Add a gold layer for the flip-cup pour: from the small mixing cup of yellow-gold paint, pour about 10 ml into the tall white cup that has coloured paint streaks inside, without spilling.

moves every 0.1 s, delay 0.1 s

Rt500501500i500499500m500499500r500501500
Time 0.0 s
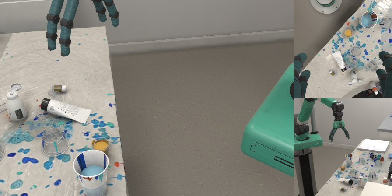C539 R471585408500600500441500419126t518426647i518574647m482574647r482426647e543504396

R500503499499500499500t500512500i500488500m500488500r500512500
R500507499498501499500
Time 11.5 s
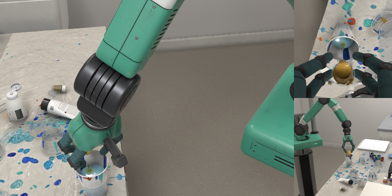C539 R473632369475591533421500438034t518475647i518525647m482526647r482475647e533515364

hold
Rm500492498
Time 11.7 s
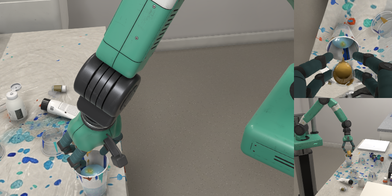C539 R473632369475591533421500438034t518475647i518525647m482526646r482475646e533515364

Rr500508498
Rr500508499
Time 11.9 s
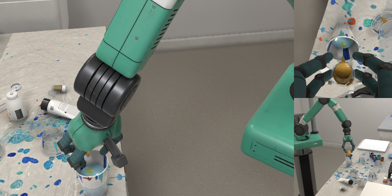C539 R473632369475591533421500438034t518475647i518525647m482525646r482475646e533515364

hold
hold
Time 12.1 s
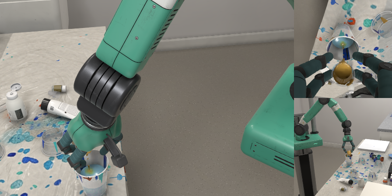C539 R473632369475591533421500438034t518475647i518525647m482525646r482475646e533515364

Rm500492499
hold
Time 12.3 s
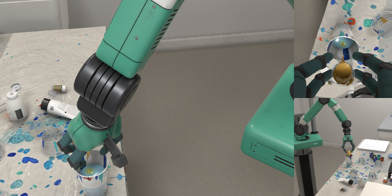C539 R473632369475591533421500438034t518475647i518525647m482525646r482475647e533515364

hold
hold
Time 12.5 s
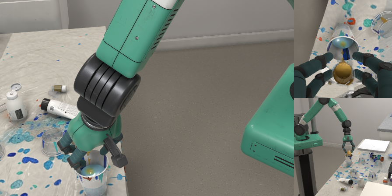C539 R473632369475591533421500438034t518475647i518525647m482526647r482475647e533515364

hold
R500499501498500498500
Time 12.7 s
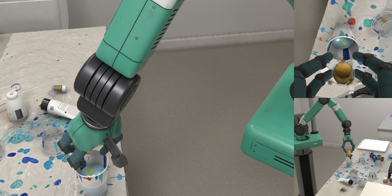C539 R473632369475591533421500438034t518475647i518525647m482526647r482475647e533515364

R499497501495500496500m500491498
R498495503491500493500
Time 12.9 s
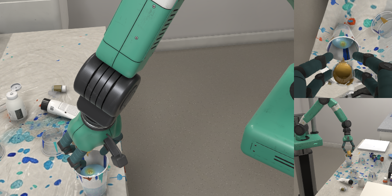C539 R473632369475591532421500439034t518475647i518525647m482526647r482475647e533515365

R498495503488500491500
R498495504486500489500
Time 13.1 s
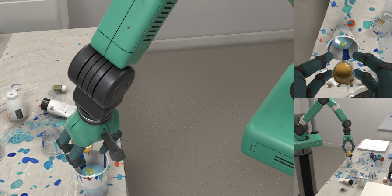C539 R472631369479594527421500438034t518475647i518525647m482525647r482475647e532515367

R497495503485500488500
R497495503484500488500
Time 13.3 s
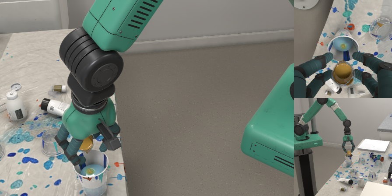C539 R472630369486597518421500439034t518475647i518525647m482525647r482475647e532514371

R497496503485500488500
R498496503486500490500
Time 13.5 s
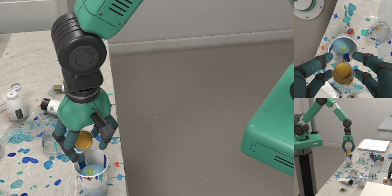C539 R472629370494600508421500439034t518475647i518525647m482525647r482475647e530515375

R498497501488500492500
R499498501491500494500
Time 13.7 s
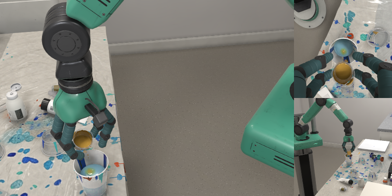C539 R472628370502600498421500439034t518475647i518525647m482525647r482475647e528516379

R499499501495500495500
hold
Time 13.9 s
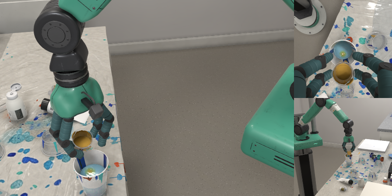C539 R471628370506599491421499439034t518475647i518525647m482525647r482475647e526518381

R500500500499500499500
hold
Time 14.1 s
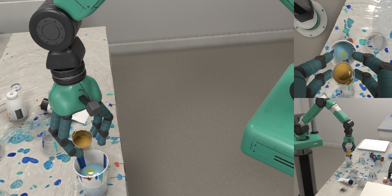C539 R471627370509599489421500439034t518475647i518525647m482525647r482475647e525519382

hold
hold
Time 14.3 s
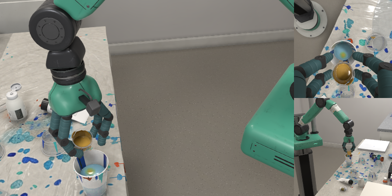C539 R471627370509599489421500439034t518475647i518525647m482525647r482475647e525519382

hold
hold
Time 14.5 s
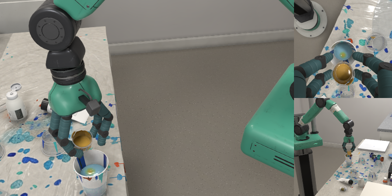C539 R471627370508599489421500439034t518475647i518525647m482525647r482475647e525519382

hold
hold
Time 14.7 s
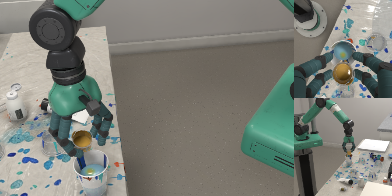C539 R471627370508599489421500439034t518475647i518525647m482525647r482475647e525519382

R502498506
R503497514r500509498
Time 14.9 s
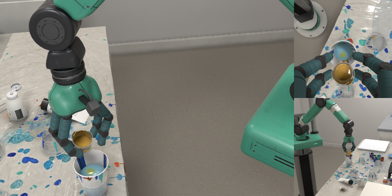C539 R471627370508599489421500439034t518475647i518525647m482525647r482475647e525518382

R505494523499500499500
R506493530498500498500m500491497
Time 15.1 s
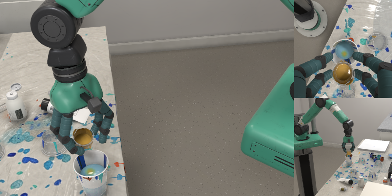C539 R472627372508599489421500439034t518475647i518525647m482525647r482475647e526518383

R506493536493500495500
R506496540489500491500
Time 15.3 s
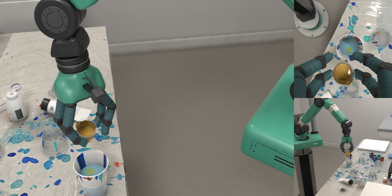C539 R473625378510599487421500439034t518475647i518525647m482525647r482475647e527517387

R504507537486500488500r500509497
R503518529485500488500
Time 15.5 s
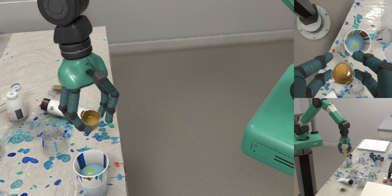C539 R475624385515597480421500439034t518475647i518525647m482525646r482474647e526518393

R501528518485500488500
R499533511485500488500
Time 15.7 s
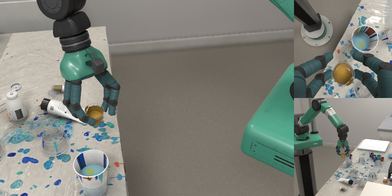C539 R475627391523593470421500439034t518475647i518525647m482525646r482475646e521524400

R498538505487500490500m500491498
R498539502490500493500
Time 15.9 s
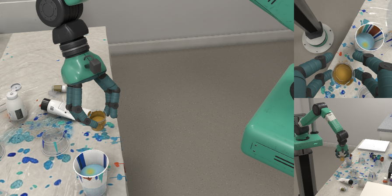C539 R475635394532585459421500439034t518475647i518525647m482525646r482475646e513538407

R500536500495500496500r500509498
R500531499
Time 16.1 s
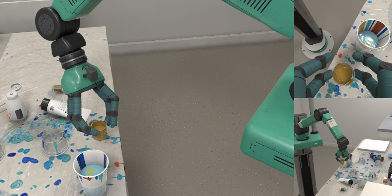C539 R475643394536581454421500439034t518475647i518525647m482525646r482475646e509546409

R500525499
R500520499
